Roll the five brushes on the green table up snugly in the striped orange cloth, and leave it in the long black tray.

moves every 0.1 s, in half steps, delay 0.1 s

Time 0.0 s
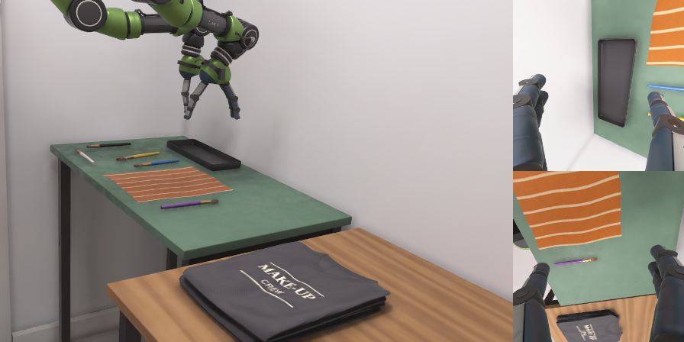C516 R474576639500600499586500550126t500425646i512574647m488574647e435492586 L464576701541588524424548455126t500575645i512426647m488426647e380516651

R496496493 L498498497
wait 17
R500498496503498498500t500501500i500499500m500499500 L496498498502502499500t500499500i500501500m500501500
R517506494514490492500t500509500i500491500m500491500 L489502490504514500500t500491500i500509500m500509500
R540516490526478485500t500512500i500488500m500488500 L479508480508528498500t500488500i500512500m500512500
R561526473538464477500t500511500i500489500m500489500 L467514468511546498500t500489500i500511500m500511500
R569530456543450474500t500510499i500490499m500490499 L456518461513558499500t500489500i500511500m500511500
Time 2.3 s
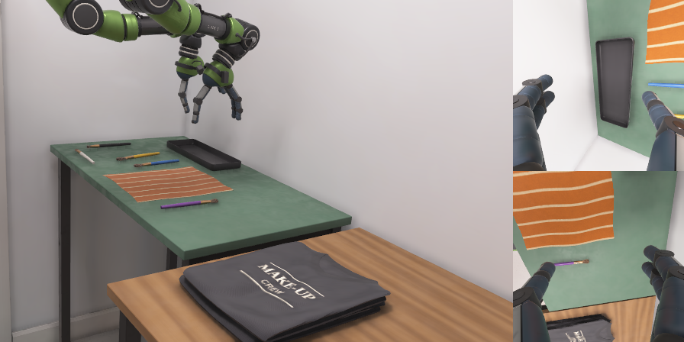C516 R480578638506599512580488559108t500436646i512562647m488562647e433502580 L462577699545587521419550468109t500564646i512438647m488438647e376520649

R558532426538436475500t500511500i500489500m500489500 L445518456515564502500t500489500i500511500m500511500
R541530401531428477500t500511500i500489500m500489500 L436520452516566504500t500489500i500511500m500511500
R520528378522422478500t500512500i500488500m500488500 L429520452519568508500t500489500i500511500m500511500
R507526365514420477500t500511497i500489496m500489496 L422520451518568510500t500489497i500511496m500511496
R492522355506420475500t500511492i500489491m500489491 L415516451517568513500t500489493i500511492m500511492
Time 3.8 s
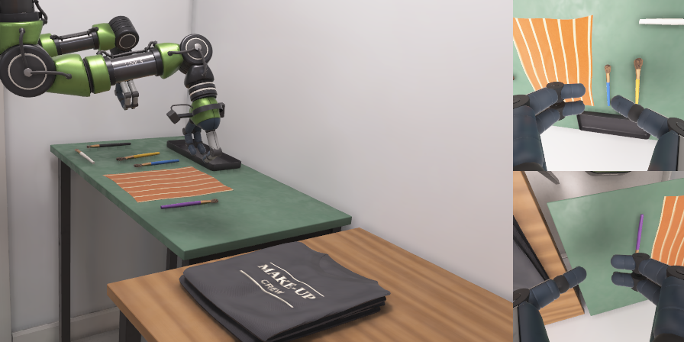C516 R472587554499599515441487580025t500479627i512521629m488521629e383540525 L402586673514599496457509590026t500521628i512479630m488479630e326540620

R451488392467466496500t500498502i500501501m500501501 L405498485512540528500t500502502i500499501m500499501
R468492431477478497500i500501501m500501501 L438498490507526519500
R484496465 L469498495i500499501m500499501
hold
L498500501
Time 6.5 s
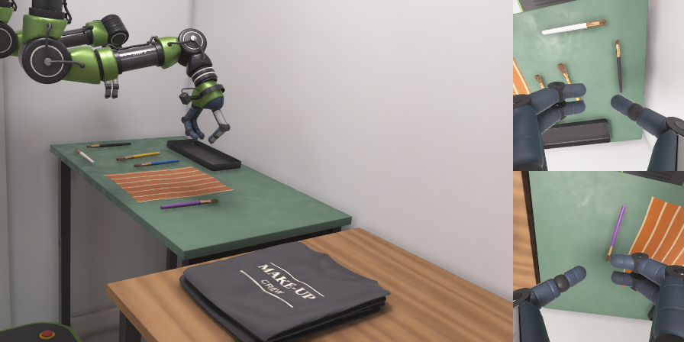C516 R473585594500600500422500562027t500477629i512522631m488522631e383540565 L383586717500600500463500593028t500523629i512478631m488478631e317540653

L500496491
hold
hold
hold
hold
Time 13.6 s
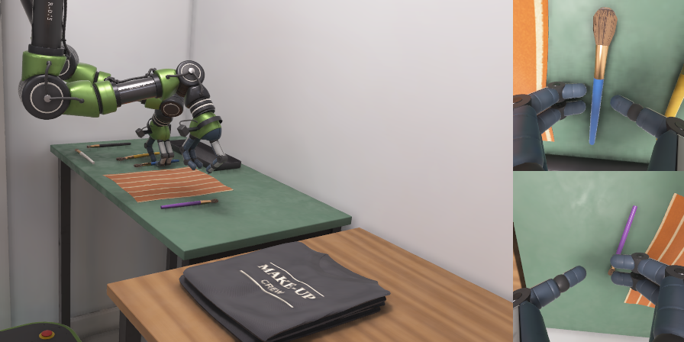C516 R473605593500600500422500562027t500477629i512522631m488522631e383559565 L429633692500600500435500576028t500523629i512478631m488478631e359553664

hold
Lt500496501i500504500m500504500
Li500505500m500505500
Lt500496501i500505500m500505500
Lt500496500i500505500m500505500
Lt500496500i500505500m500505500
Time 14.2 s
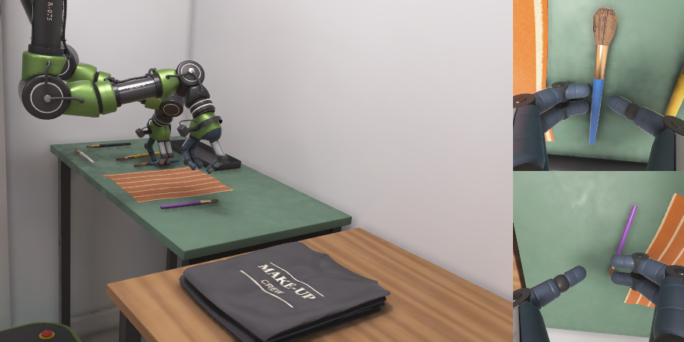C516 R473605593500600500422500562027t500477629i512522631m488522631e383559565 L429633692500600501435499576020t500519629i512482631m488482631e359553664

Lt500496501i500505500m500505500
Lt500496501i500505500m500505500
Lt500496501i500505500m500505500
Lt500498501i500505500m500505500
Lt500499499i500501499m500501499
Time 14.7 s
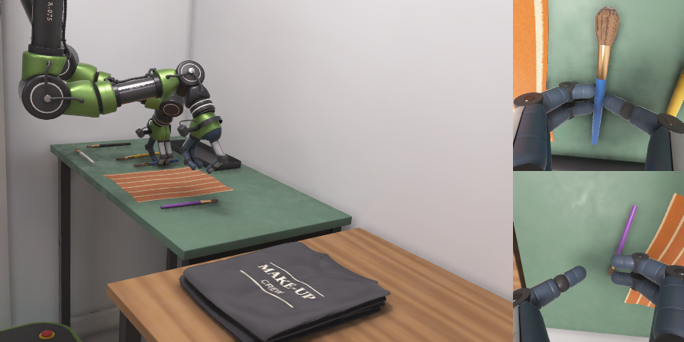C516 R473605593500600500422500562027t500477629i512522631m488522631e383559565 L429633692500600501435500576008t500514629i512489631m488489631e359553664

Lt500495497i500504497m500503497
Lt500491494i500506495m500506495
Li500507496m500507496
hold
hold
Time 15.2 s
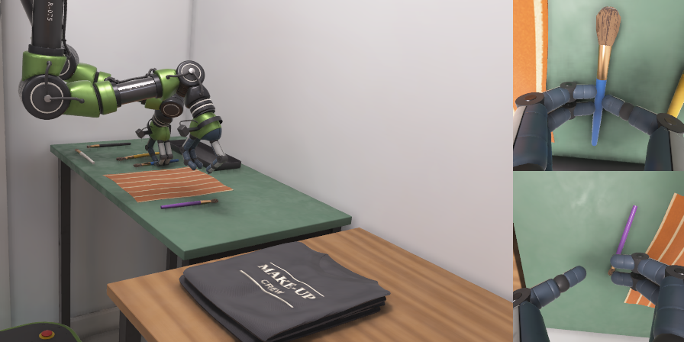C516 R474605593500600500422500562027t500477629i512522631m488522631e383559565 L429633692500600500435500576006t500512627i512490630m488490630e359553664

L498472499500502500500
L500444497500506500500
L504416488500518500500
L506410475500530500500
L513430460500550500500
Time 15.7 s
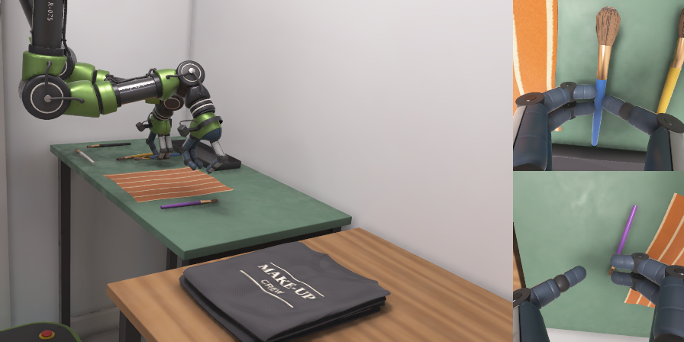C516 R474605593500600500422500562027t500477629i512522631m488522631e383559565 L430626692500600500438500578005t500512627i512490630m488490630e357554663

L518456449500564500500
L521482438500576500500
L523492435500580500500
L524498431500580500500
L524500431500580500500
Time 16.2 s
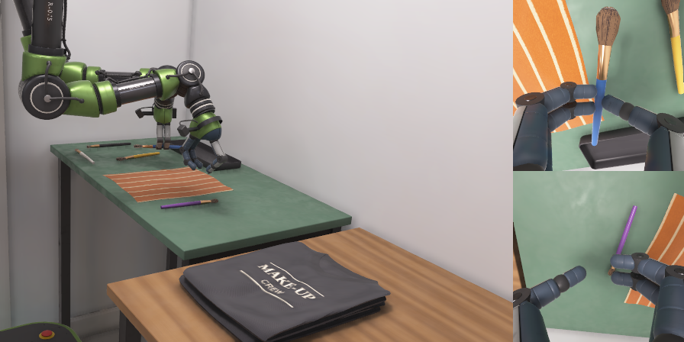C516 R474605593500600500422500562027t500477629i512522631m488522631e383559565 L434617681500600500479500598005t500512627i512490630m488490630e351556659

L525500429500580500500
L524500431500580500500
L526498432498580499500
L526500432498580499500
L523504435498580499500
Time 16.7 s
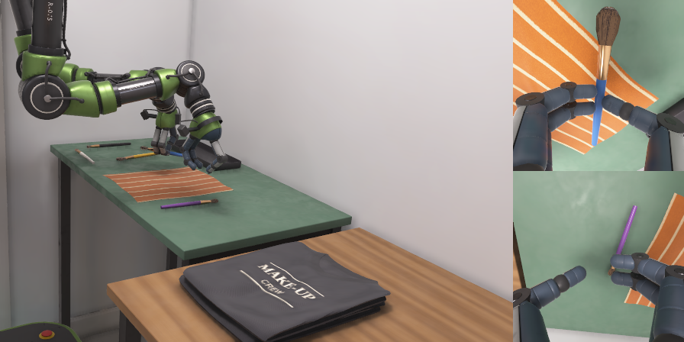C516 R474605593500600500422500562027t500477629i512522631m488522631e383559565 L440617666499600500537500593005t500512627i512490630m488490630e347557656

L521512438500578497500
L518540449500564497500
L513568460500546497500
L508578476498528499500
L501570488
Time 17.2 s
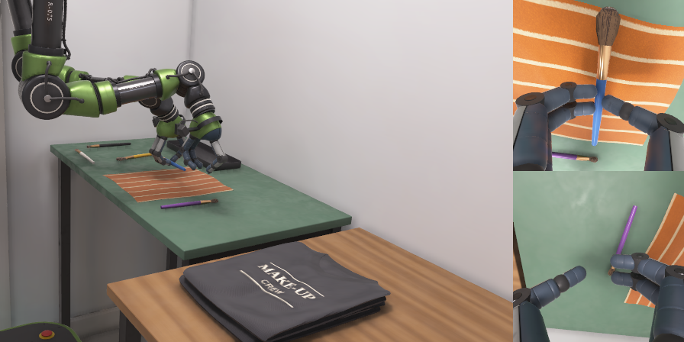C516 R473605593500600500422500562027t500477629i512522631m488522631e383559565 L444622654500600501578500563005t500512627i512490630m488490630e346557655

L500544497498506499500
L497522500
L497506500
hold
hold
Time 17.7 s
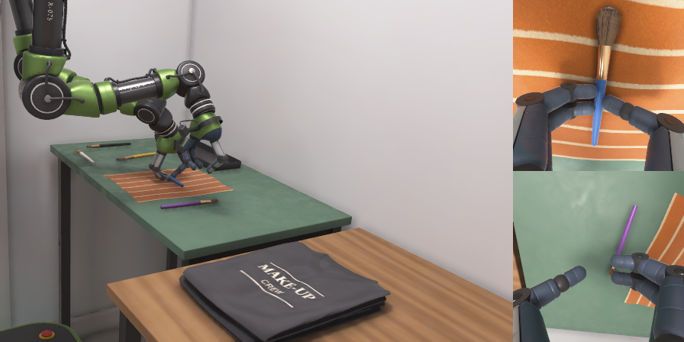C516 R474605593500600500422500562027t500477629i512522631m488522631e383559565 L445632652500600500582500557005t500512627i512490630m488490630e347557654

hold
Lt500494498i500505498m500505498
Lt500498499i500502499m500502499
Lt500501500i500499500m500499500
Lt500502499i500498500m500498500
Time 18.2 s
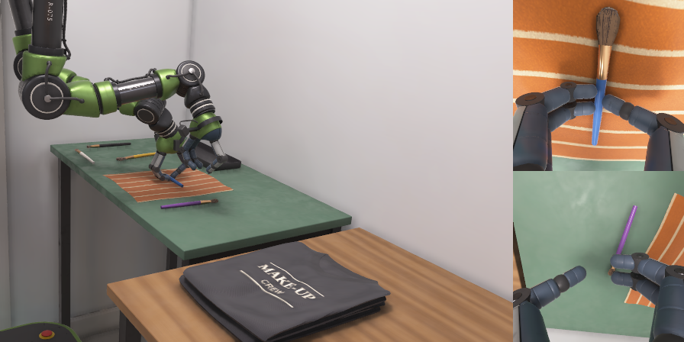C516 R474605593500600500422500562027t500477629i512522631m488522631e383559565 L445632652500600500582500557006t500513628i512490630m488490630e347557654

Lt500504500i500496500m500496500
Lt500504500i500495500m500495500
Lt500507501i500491500m500491500
Lt500506501
Lt500505501i500494501m500494501
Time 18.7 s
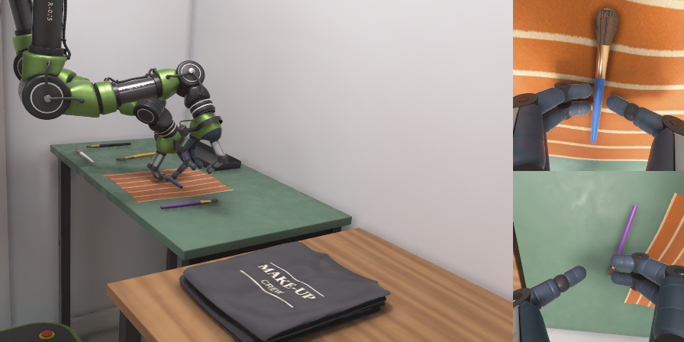C516 R474605593500600500422500562027t500477629i512522631m488522631e383559565 L445632652500600500582500557022t500520628i512481630m488481630e347557654

hold
hold
L498496499i500499500
L497490500
L497456500500496500500
L491424508500490500500
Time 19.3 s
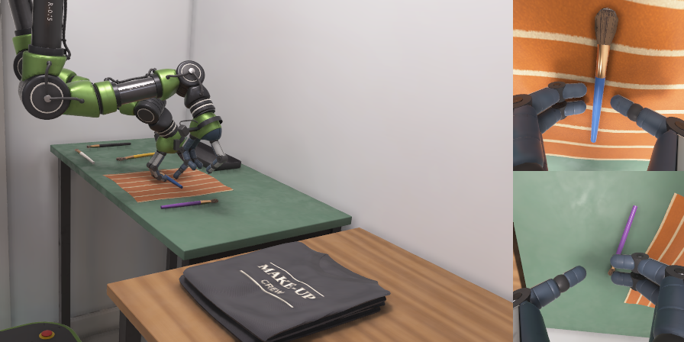C516 R474605593500600500422500562027t500477629i512522631m488522631e383559565 L445631652500600500582500557027t500523629i512478631m488478631e346557654

L468412536500472500500
L440426570500454500500
L415454601500438500500
L402476619502432501500
L396488627502430501500
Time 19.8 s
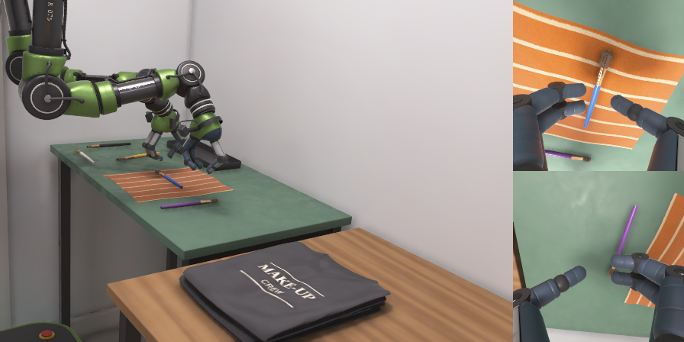C516 R474605592500600500422500562027t500477629i512522631m488522631e383559565 L435617664501600500563500577027t500523629i512478631m488478631e336559657

L395492629502430501500
L396494627502428501500
L396496627502428501500
L396496627502428501500
L395494629502430501500
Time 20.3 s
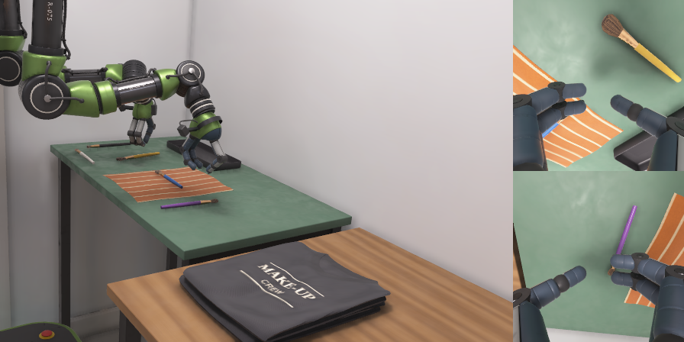C516 R473605593500600500422500562027t500477629i512522631m488522631e383559565 L416615688500600500522500598027t500523629i512478631m488478631e326560658

L395494629502430501500
L395494629502430501500
L393496627502428501500
L394494626502430501500
L405494614502436501500
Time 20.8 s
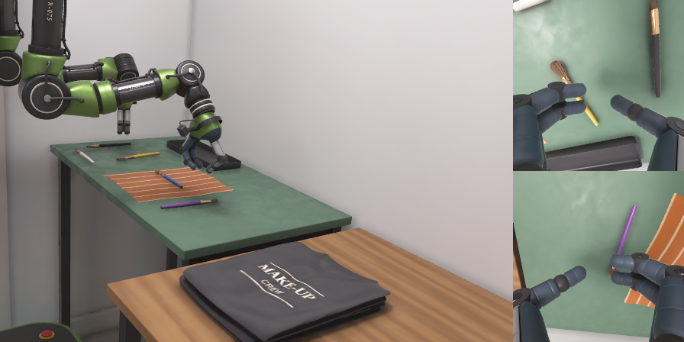C516 R473605593500600500422500562027t500477629i512522631m488522631e383559565 L394614715501600500471501596027t500523629i512478631m488478631e324560656

L421496596502446501500
L449498562502466501500
L472500531
hold
L497498500
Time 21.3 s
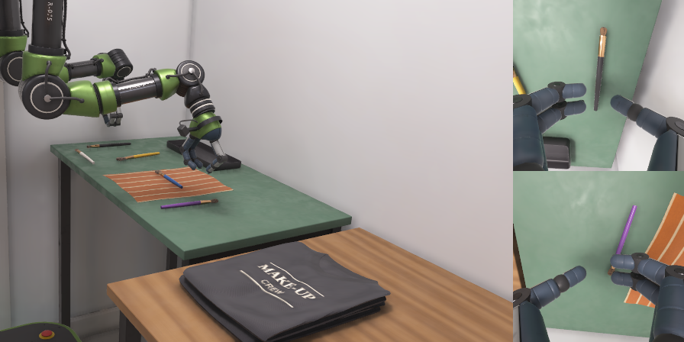C516 R473605593500600500422500562027t500477629i512522631m488522631e383559565 L379613733501600500440501580028t500523629i512478631m488478631e327560659

hold
hold
hold
L500524500
L503550500
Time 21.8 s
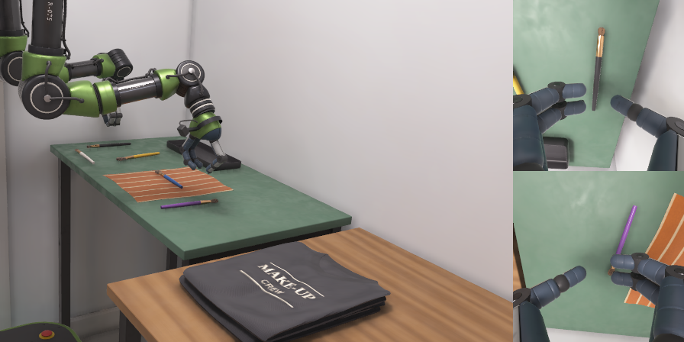C516 R473605593500600500422500562027t500477629i512522631m488522631e383559565 L379613734500600500440500580028t500523629i512478631m488478631e327560659

L501574498499500502500
L501580498
L500572500
L498556499
L498542499
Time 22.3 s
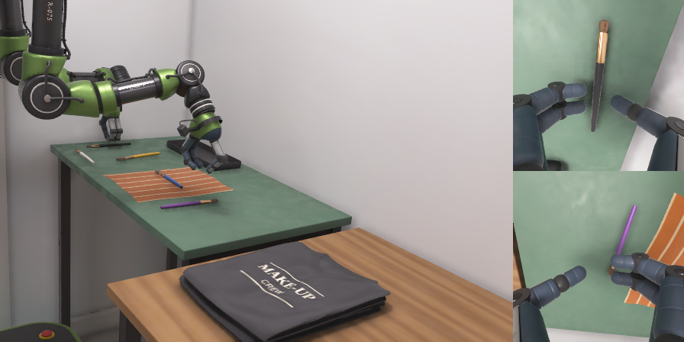C516 R473605593500600500422500562027t500477629i512522631m488522631e383559565 L380628734499600499440500580028t500523629i512478631m488478631e329559661

L498530499
L498520499
hold
Lt500501501
hold
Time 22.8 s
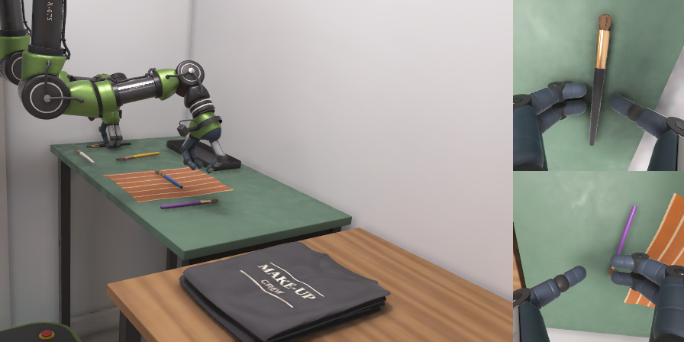C516 R473605593500600500422500562027t500477629i512522631m488522631e383559565 L380633734499600500440499580027t500522628i512478631m488478631e329559661

hold
Lt500497501i500505500m500505500
hold
Lt500496501i500505500m500505500
Lt500496501i500505500m500505500
Li500505500m500505500
Lt500497501i500505500m500505500
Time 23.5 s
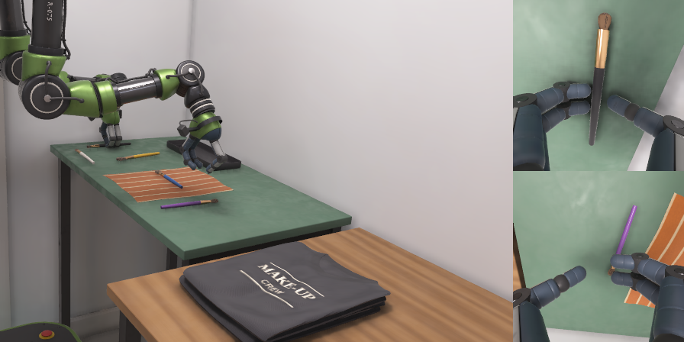C516 R473605593500600500422500562027t500477629i512522631m488522631e383559565 L380633734499600500440499580016t500517628i512484631m488485631e329559661

Lt500497501i500505500m500505500
Lt500497501i500505500m500505500
Lt500497501i500505500m500505500
Lt500499500i500501499m500501499
Lt500496497i500503497m500503497
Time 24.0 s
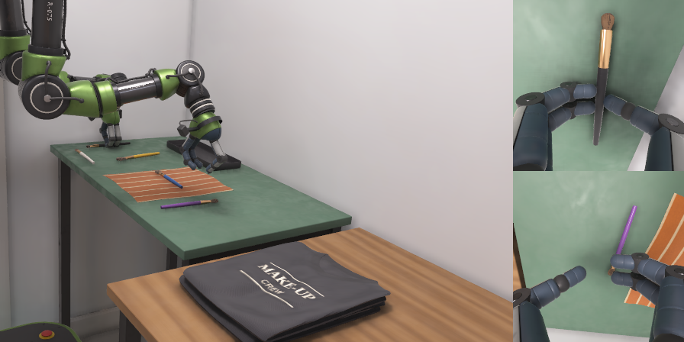C516 R473605593500600500422500562027t500477629i512522631m488522631e383559565 L380633734500600500440500580008t500514629i512490631m488490631e329559661

Lt500492495i500506496m500506496
Lt500492495m500507496
Lt500492496
Li500506497
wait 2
L498474499500502500500
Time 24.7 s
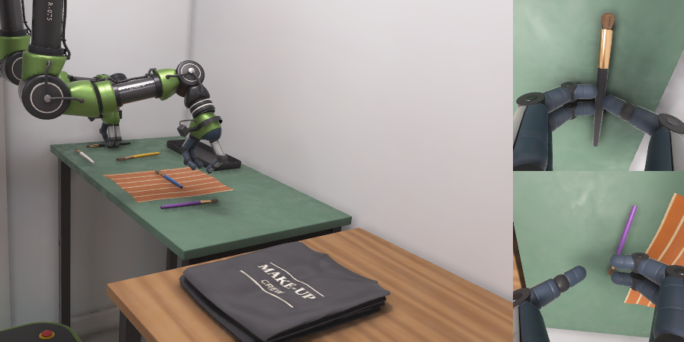C516 R473605593500600500422500562027t500477629i512522631m488522631e383559565 L380633734500600500440500580006t500513627i512490630m488491630e329559661

L501446496499506502500
L513412482497516500500
L530402463494528501500
L556424432490542503500
L577458406488554503500
